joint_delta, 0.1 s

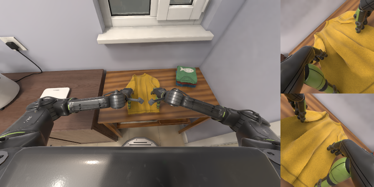R joints 37 44 -68 123 20 -71 60, 404 -100 29, 0 6 -100, 96 27 2, 93, tips 15 -7 124, 21 102 126, 4 101 125, -13 101 122, -28 101 104. L joints 49 36 -83 122 15 -80 81, 404 63 30, 3 -6 -100, -99 10 -4, 93, tips 15 7 124, 21 -101 126, 4 -101 126, -12 -101 122, -28 -99 105. Torso joints 422. Base. Head 0 57. Camera 92 0 597, 54 0 -84, 0 -100 0

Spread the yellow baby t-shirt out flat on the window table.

R495495497492494506500500t500500500i500500500m500500500r500500500l500500500 L495500499489500510498501t500500500i500500500m500500500r500500500l499498499 B500500500
